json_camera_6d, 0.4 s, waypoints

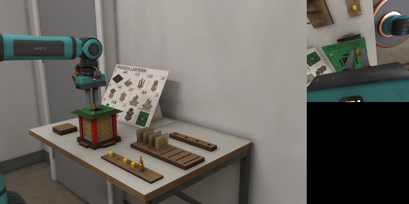R -242 13 1277, 2 97 24, -74 18 -65, 16. Camera 502, -2 -97 -25
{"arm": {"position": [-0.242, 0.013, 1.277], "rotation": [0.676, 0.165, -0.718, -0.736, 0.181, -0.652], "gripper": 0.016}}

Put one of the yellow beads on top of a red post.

{"arm": {"position": [-0.242, 0.023, 1.280], "rotation": [0.676, 0.165, -0.718, -0.736, 0.182, -0.652], "gripper": 0.000}}
